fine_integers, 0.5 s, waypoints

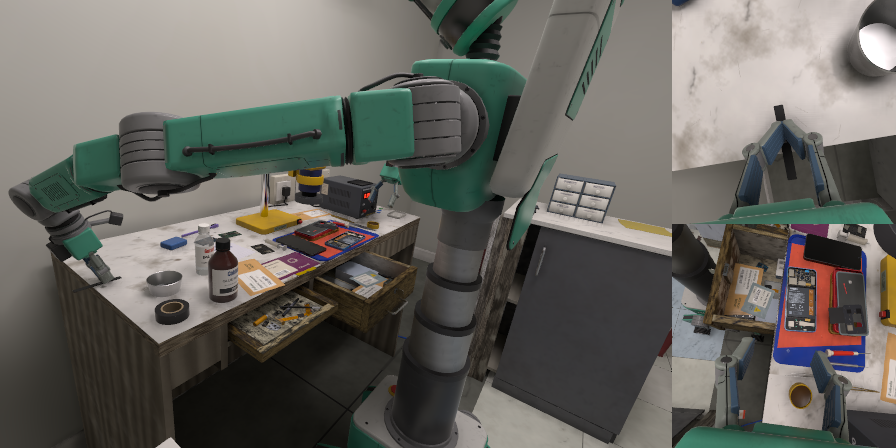R 365 -290 130, 3 52 -85, 100 -6 0, 69. L 626 479 13, 0 -38 -93, -100 -1 0, 0. Base. Camera -168 743 419, 54 -78 -32, -80 -59 10
36506,-28977,13029,-19680,-18616,-5603,6873,62642,47875,1342,20249,-19976,3930,0,0,0,0

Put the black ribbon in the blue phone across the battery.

36507,-28929,13052,-19677,-18613,-5614,6874,62756,47885,1523,20254,-19978,3943,2600,6,14,-2
